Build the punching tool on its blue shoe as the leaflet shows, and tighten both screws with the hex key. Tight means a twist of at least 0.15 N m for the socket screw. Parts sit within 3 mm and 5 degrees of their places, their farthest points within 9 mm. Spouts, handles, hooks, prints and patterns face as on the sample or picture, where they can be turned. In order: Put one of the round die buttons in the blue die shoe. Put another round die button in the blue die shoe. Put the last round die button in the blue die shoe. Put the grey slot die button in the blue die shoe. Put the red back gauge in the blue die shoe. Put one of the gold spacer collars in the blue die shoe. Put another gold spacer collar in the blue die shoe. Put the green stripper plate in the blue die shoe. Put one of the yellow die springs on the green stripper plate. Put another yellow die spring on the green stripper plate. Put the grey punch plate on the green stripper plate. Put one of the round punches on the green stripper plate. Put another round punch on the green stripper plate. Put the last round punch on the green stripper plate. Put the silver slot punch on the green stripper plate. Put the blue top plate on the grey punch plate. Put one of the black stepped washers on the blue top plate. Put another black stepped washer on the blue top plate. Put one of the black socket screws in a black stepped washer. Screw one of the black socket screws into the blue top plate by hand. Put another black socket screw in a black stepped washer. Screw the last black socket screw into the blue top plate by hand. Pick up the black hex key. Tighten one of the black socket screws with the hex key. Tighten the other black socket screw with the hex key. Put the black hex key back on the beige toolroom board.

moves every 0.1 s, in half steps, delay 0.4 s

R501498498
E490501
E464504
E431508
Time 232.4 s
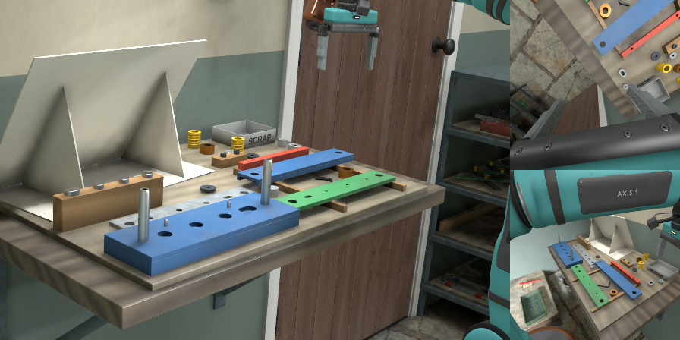C517 R557568685500600500408500461110

E404511
E394512
E406510
E436507
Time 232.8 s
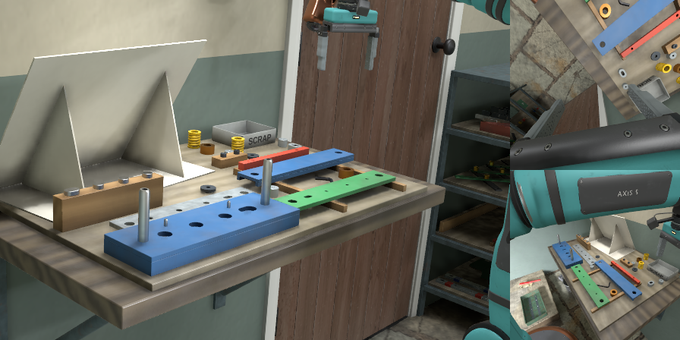C517 R556568685500600500408500461110

hold
hold
hold
hold
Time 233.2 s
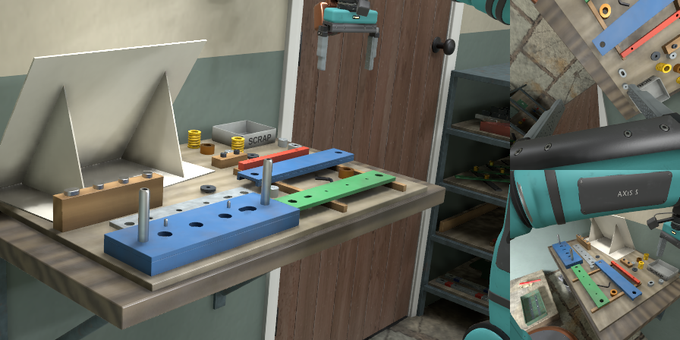C517 R556568685500600500408500461110

hold
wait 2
B494502500
B483507500
B469513500
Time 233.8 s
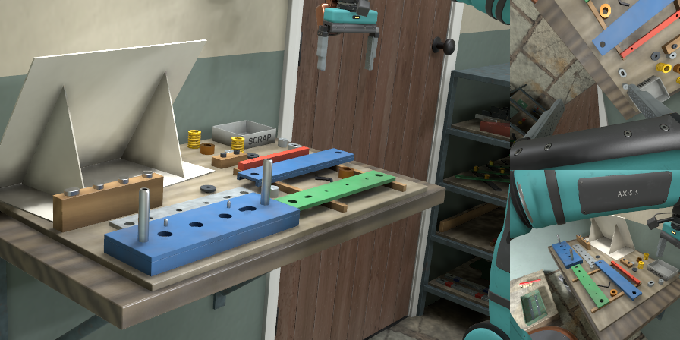C517 R556568685500600500408500461110

B458519500
B450522500
B446523500
B447522500
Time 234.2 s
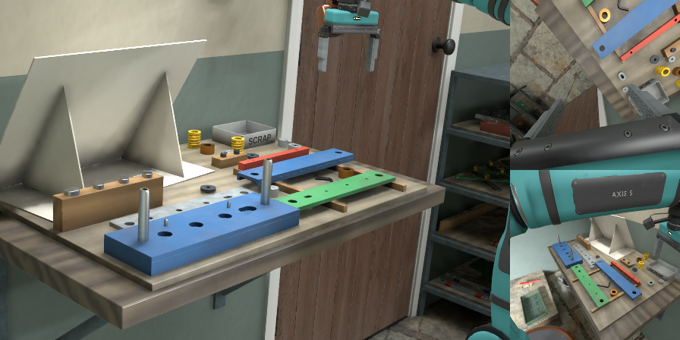C517 R557569678500600500408500461110

B453520500
B462516500
B474511500
B487505500
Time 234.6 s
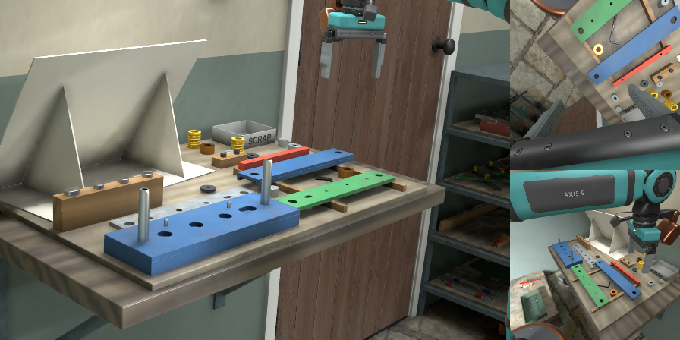C517 R556568653500600500408500461110

hold
hold
R503496497
hold
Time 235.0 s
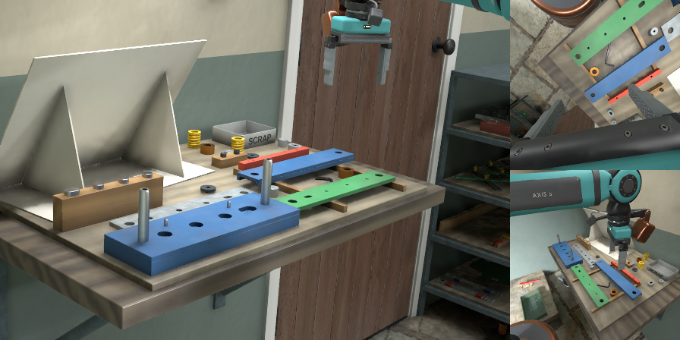C517 R556568640500600500408500461110

hold
hold
R488494497
R470488494
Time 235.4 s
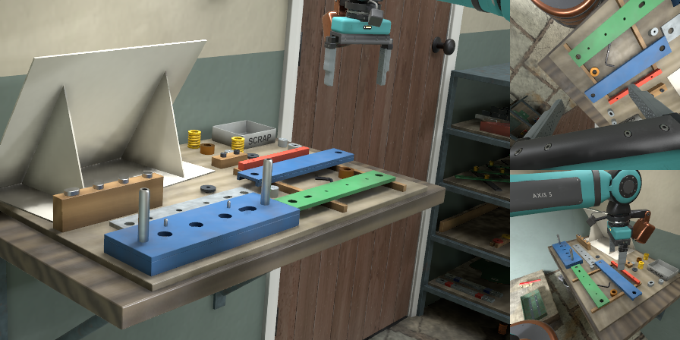C517 R556568641500600500408500461110

R439478490
R415470486
R398464483
R392460483
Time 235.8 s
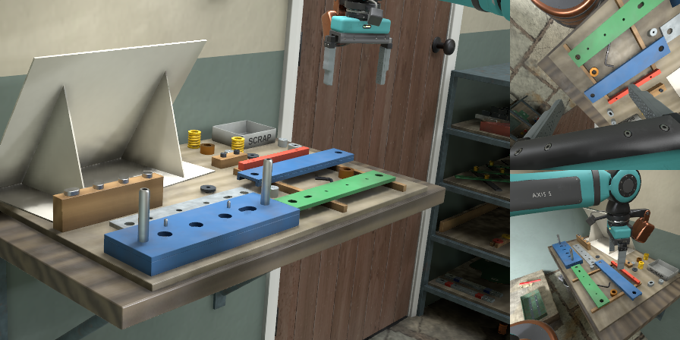C517 R554568640500600500408500461110

R389460481
R388460483
R389460481
R388460483
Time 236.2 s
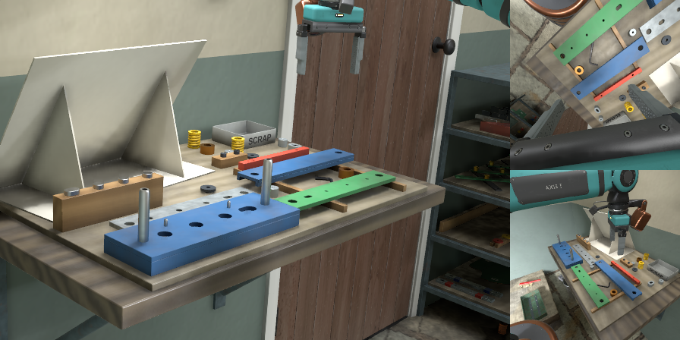C517 R537562638501600500408501461110

R390460482
R390462482
R390460482
R390460484
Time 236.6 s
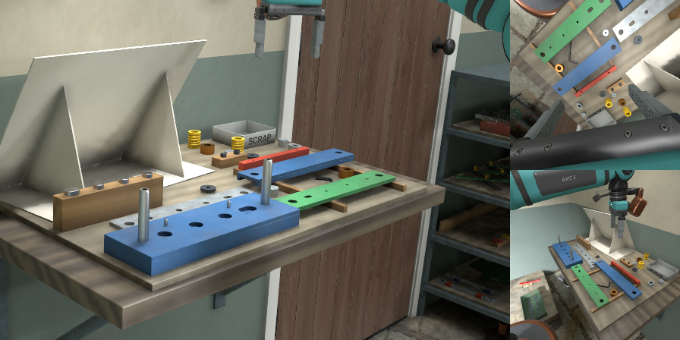C517 R516555635501600500408501461110

R390460484
R391464485
R399474483
R408486485
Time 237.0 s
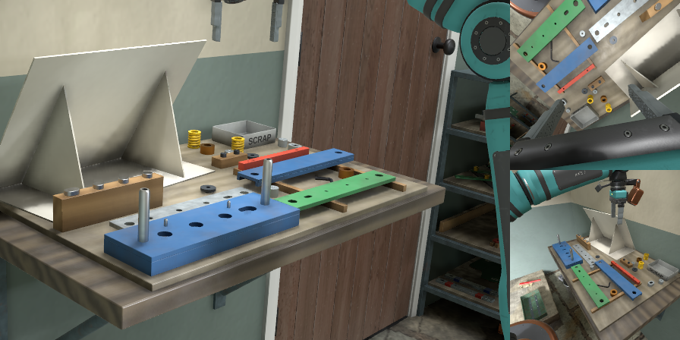C517 R495547632501600500408501461110

R437502489
R467514495
R492512499
R501504498
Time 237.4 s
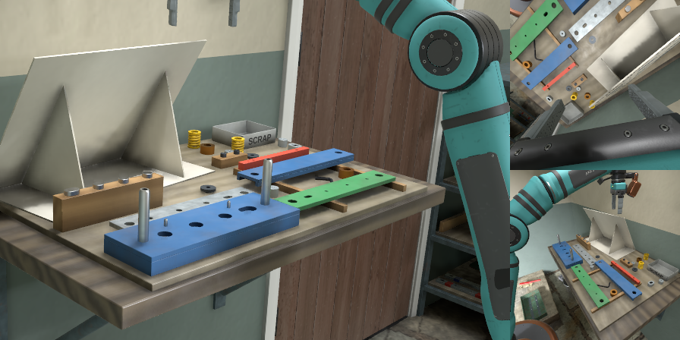C517 R475543629501600500408501461110

hold
hold
R503496499
hold
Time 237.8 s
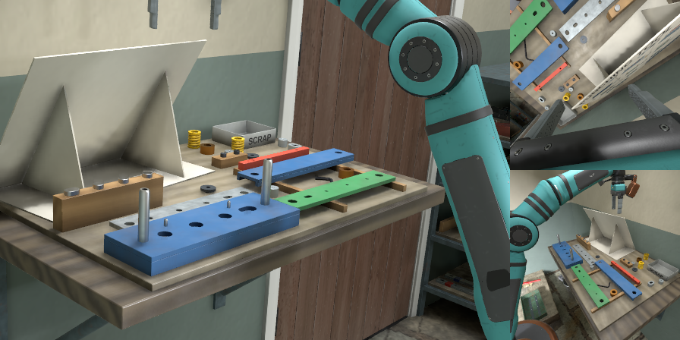C517 R470545629500600500408500461110

hold
hold
hold
R505496498
R507494499
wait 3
R503480499
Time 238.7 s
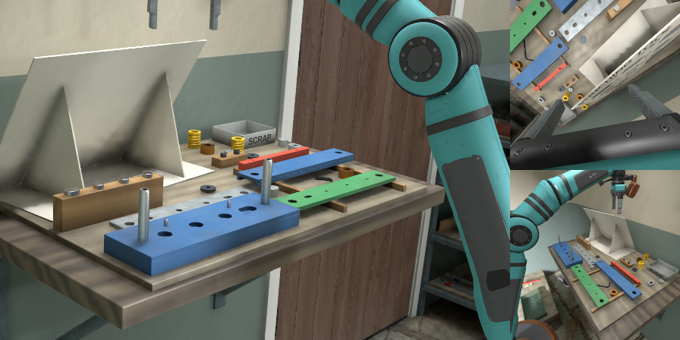C517 R470545629500600500408500461110

R503464497
R511452494499498502500
R520456489500496500500
R542490479500490500500
